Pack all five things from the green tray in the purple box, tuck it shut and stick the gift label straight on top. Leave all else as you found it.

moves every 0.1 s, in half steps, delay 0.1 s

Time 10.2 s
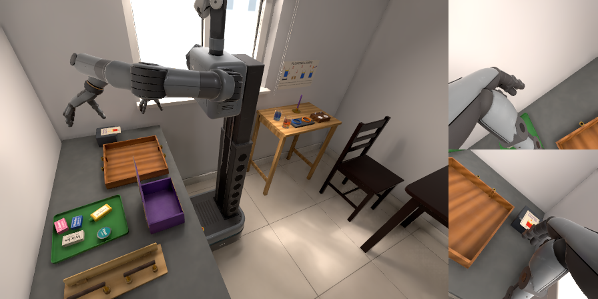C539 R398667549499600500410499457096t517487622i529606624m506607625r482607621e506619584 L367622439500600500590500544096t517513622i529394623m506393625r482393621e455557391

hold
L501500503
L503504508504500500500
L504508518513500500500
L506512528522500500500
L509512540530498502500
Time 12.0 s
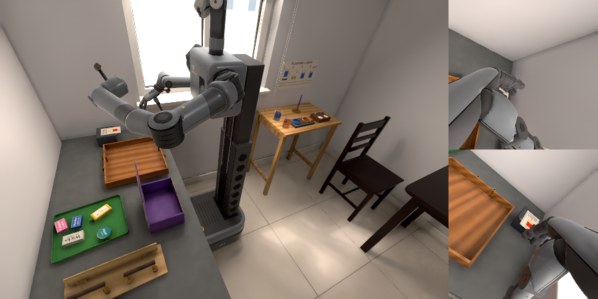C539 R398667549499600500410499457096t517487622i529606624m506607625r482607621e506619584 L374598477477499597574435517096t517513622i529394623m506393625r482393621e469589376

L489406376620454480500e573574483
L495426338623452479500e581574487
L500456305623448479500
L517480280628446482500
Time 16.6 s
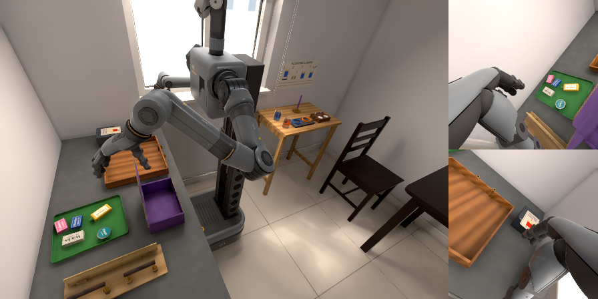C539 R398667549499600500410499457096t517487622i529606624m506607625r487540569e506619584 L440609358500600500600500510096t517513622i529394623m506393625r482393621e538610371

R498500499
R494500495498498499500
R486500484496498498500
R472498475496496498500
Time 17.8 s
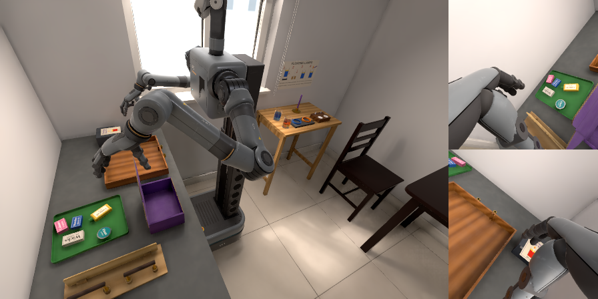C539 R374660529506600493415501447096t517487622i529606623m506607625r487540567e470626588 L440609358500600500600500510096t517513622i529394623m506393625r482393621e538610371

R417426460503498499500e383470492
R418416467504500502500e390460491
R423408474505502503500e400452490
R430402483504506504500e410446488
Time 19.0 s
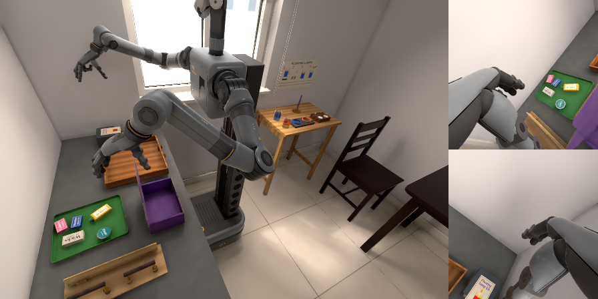C539 R336607518501600500410500456096t517487622i529606623m506607625r487540567e420598583 L440609358500600500600500510096t517513622i529394623m506393625r482393621e538610371

hold
hold
hold
B498500506
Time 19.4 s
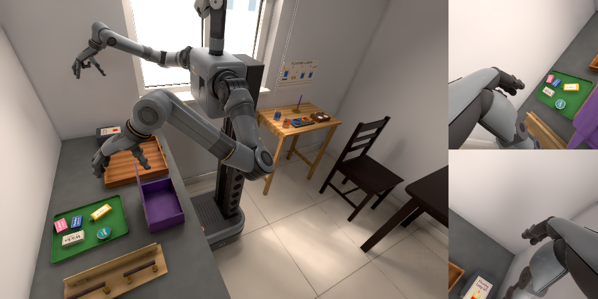C539 R336604519500600500410500456096t517487622i529606623m506607625r487540567e419596583 L440609358500600500600500510096t517513622i529394623m506393625r482393621e538610371

B494500520
R503498499 B489500538
R506496496 L507498499 B484499553
R507496495 B481499563
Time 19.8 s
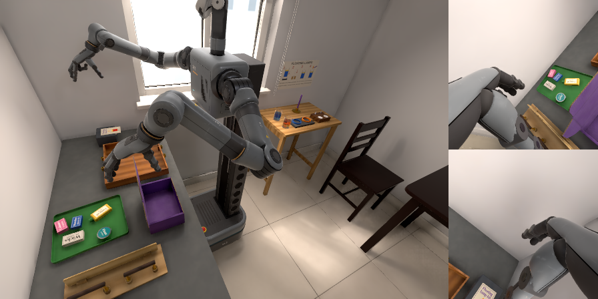C539 R336605508501600500413500450096t517487622i529606623m506607625r487540567e416596579 L452609355501600500599499517096t517513622i529394623m506393625r482393621e546610374

R506496496 L508500497 B479499568
B479499570
B479499569
B481499562
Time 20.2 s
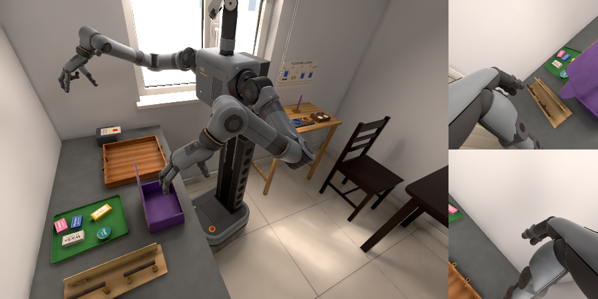C539 R345604476500600500425500433096t517487622i529606623m506607625r487540567e408596563 L490609351500600500593500537096t517513622i529394623m506393625r482393621e576610388

B484499551
B489499537
R496502500 L496500500 B493500521
R495504502 B498500507
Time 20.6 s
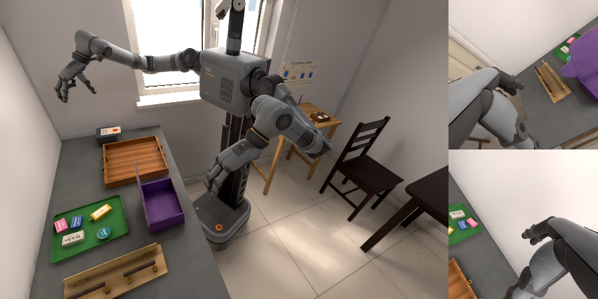C539 R355604456500600500436500423096t517487622i529606623m506607625r487540567e404596549 L516609353500600500587500550096t517513622i529394623m506393625r482393621e598611404

R494504504 L491500500 B500500503
B501500509
B501500518
B502500527
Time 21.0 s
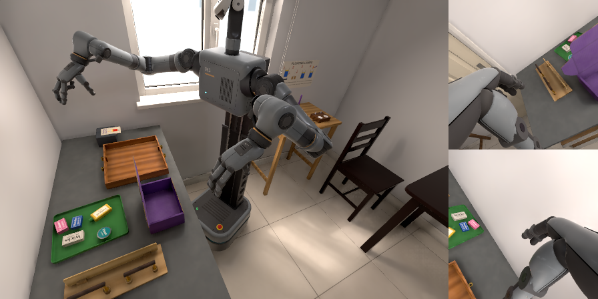C539 R355605453500600500437500422096t517487622i529606623m506607625r487540567e403596547 L517609353500600500586500551096t517513622i529394623m506393625r482393621e600610406

R506498496 L507500499 B502500533
B503500538
R499500497 B503500542
L500500500 B503500548
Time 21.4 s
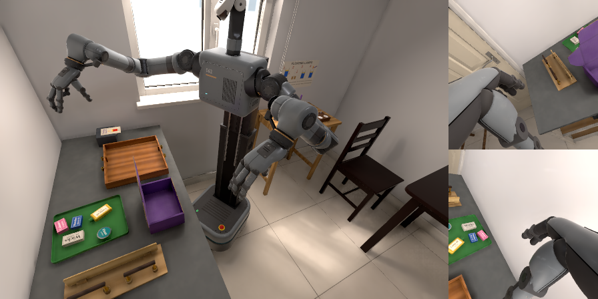C539 R361604435500600500446500416096t517487622i529606623m506607625r487540567e399596535 L533609352500600500580500560096t517513622i529394623m506393625r482393621e609610413

B503500553
B504500558
B504500563
B505500568
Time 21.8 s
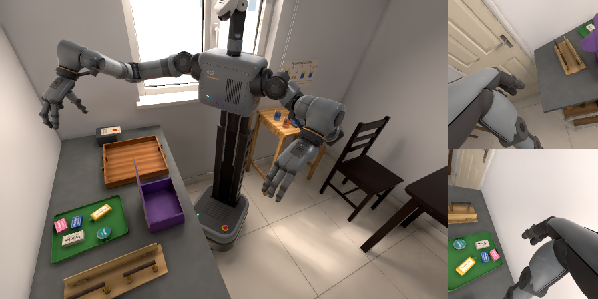C539 R373604408500600500460500408096t517487622i529606623m506607625r487540567e395596514 L557609354500600500569500572096t517513622i529394623m506393625r482393621e621610426

R501500498 B505500571
B505500574
B505500579
B505500581
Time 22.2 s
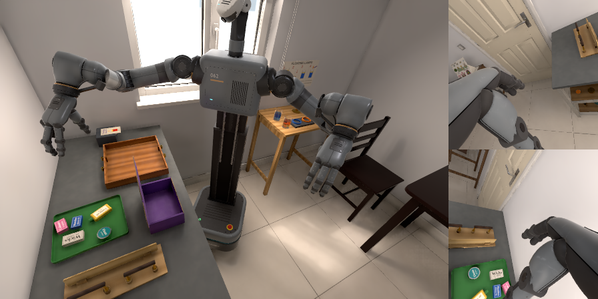C539 R396604375500600500481500402096t517487622i529606623m506607625r487540567e394596484 L587609363500600500552500585096t517513622i529394623m506393625r482393621e634610446

L504500502 B506500583
R503498499 B506500585
B506500586
B505500587
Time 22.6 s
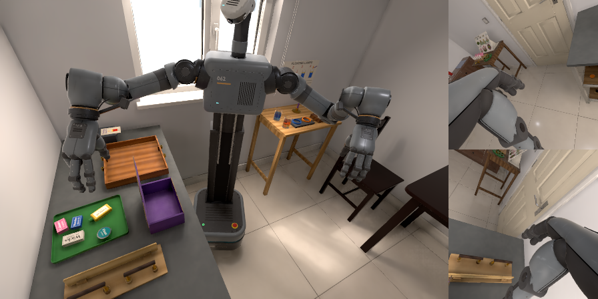C539 R430604345500600500506500400096t517487622i529606623m506607625r487540567e401596451 L619609381500600500529500596096t517513622i529394623m506393625r482393621e643610473

B506500586
B506500586
B506500585
B505500583
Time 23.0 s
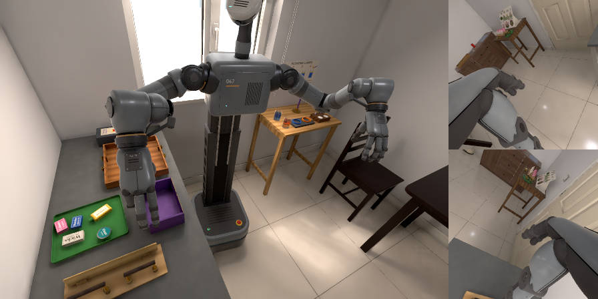C539 R472604324500600500531500405096t517487622i529606623m506607625r487540567e417596419 L645609407500600500504500600096t517513622i529394623m506393625r482393621e645611502

R499500502 B506500582
B506500578
B505500576
B505500573
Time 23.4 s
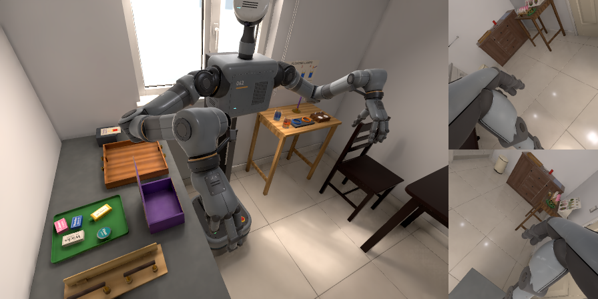C539 R515604315500600500553500415096t517487622i529606623m506607625r487540567e439596393 L663609436500600500480500598096t517513622i529394623m506393625r482393621e640611529

B505500569
B504500564
R498500499 L498500499 B504500559
B504500553
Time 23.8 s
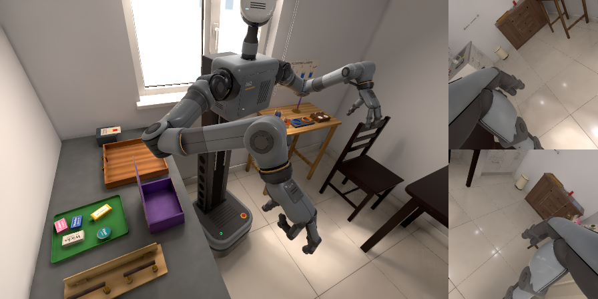C539 R552604316500600500569500428096t517487622i529606623m506607625r487540567e463596376 L673609464500600500460500592096t517513622i529394623m506393625r482393621e631611551

B504500548
R498500499 B503500543
R497500501 L499500497 B503500537
B502500531
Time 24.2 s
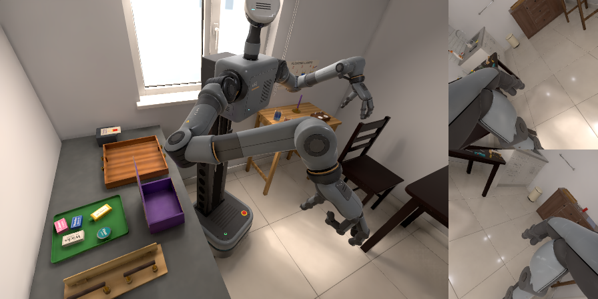C539 R577604320500600500578500438096t517487622i529606623m506607625r487540567e481596367 L676609484500600500448500585096t517513622i529394623m506393625r482393621e622611565

B502500524
R496500498 B501500518
L499498497 B501500511
R496500498 B500500505
